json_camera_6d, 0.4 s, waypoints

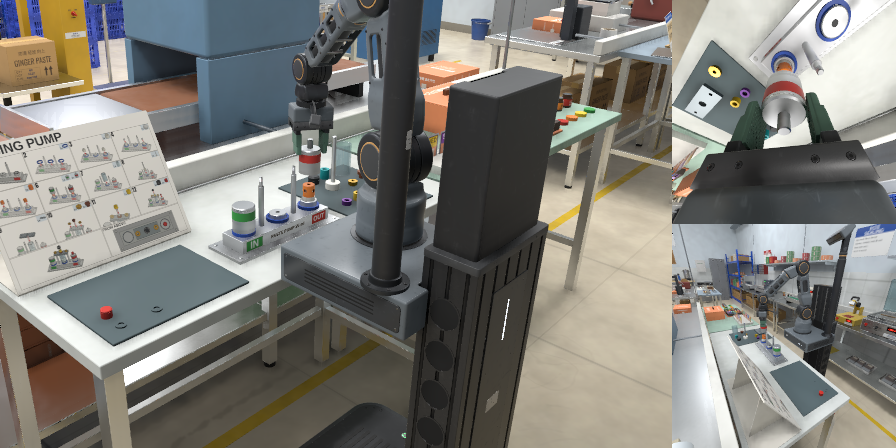R -61 -182 1657, -4 90 42, -95 9 -29, 51. Base. Camera 730, 4 -90 -43
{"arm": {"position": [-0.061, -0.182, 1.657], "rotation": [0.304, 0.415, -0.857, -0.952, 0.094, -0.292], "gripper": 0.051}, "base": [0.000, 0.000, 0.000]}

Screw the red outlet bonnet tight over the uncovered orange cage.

{"arm": {"position": [-0.062, -0.162, 1.666], "rotation": [0.303, 0.417, -0.857, -0.952, 0.094, -0.291], "gripper": 0.040}, "base": [0.000, 0.000, 0.000]}
